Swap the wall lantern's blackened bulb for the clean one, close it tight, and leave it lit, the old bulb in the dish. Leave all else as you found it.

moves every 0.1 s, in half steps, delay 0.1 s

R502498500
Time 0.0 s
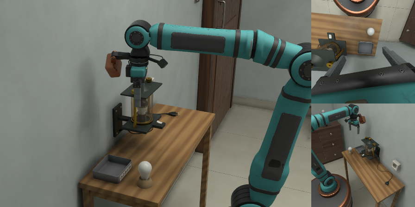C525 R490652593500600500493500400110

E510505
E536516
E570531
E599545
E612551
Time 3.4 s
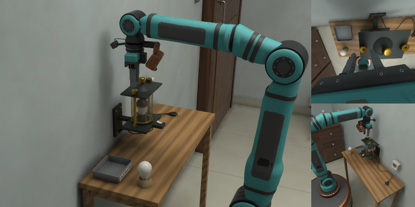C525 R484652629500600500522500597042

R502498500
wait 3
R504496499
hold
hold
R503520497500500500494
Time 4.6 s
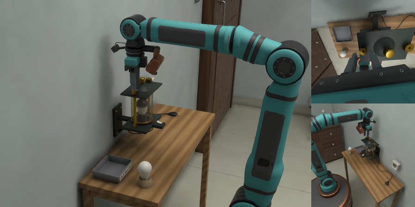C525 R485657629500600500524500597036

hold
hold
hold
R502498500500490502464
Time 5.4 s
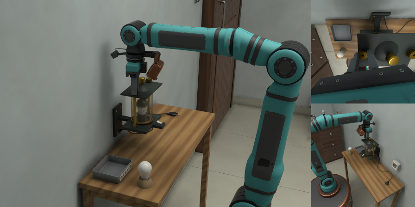C525 R485661629500600500511500599024

R502498498500360500500
R503498497500356500500
R502498496502354501500
R502498497502354501500
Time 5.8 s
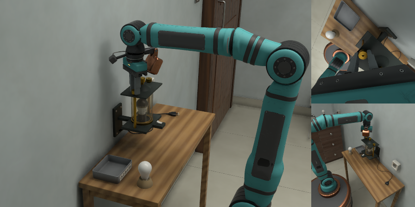C525 R485661630500600500439500580024

R503498495500354500500
R504498495500356500500
R505498494500356500500
R503498494500356500500
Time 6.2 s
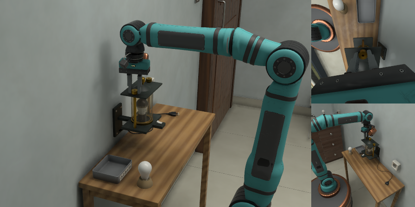C525 R484661630500600500400500509024

R505498495500354500500
R506498496500354500500
R506498494500354500500
R507498495499356499500
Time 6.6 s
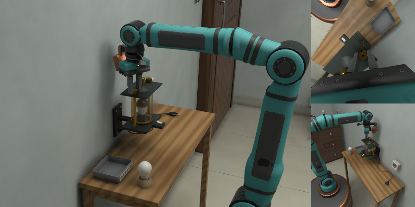C525 R484661630500600501427500432024

R507498495499356498500
R507498495499356498500
R505498497500354498500
R506498496500354498500
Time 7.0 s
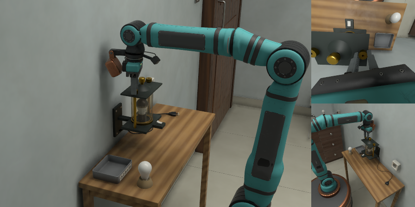C525 R484661629499600500500500400024

R507498497500354498500
R505498498501356498500
R507498498501356498500
R506498497501356499500
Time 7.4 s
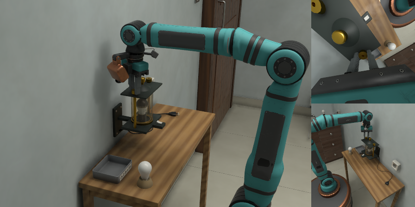C525 R484661629499600500574500433024

R506498499502356499500
R506498498502356499500
R504498500502354500500
R504498498502354500500
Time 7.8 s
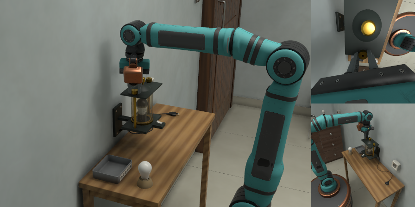C525 R484661629500600500600500509024

R504498499502362501500
R504498497500402500500
R504498498500446500500
hold
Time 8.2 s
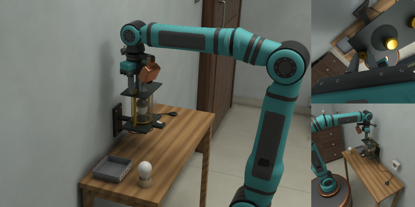C525 R484661629500600500565500576024

hold
hold
hold
R503498498500546500510
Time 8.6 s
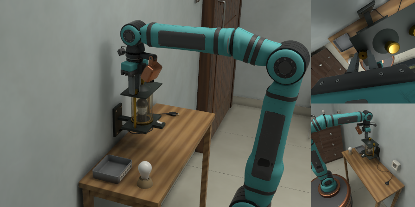C525 R484661629500600500558500581024

R503498498500594500500
R503498498500632500500
R501498499500642500500
R503498499500644500500
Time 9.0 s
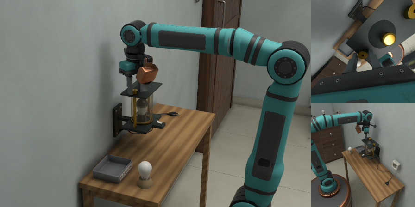C525 R485661629500600500586500552034

R502498501500644500500
R502498500500646500500
R502498500500646502500
R502498499501646502500
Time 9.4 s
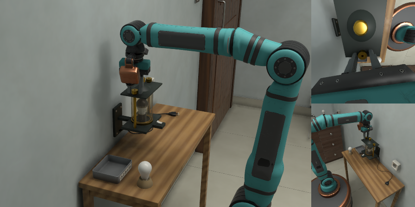C525 R485661629500600500596500472034

R502498499501644502500
R502498499498644501500
R501498498499644502500
R503498499500646500500
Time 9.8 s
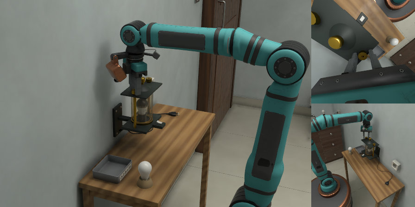C525 R485661629500600500543500410034

R502498499500646500500
R502498498500646500500
R502498498500644500500
R502496499500644500500
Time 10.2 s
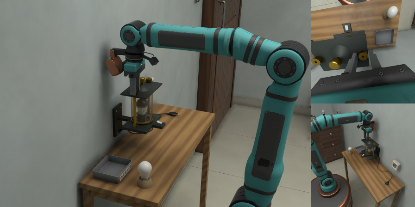C525 R485661629500600500462500408034

R502498499500644500500
R501498499500646500500
R503498499500646500500
R503498499500644500500
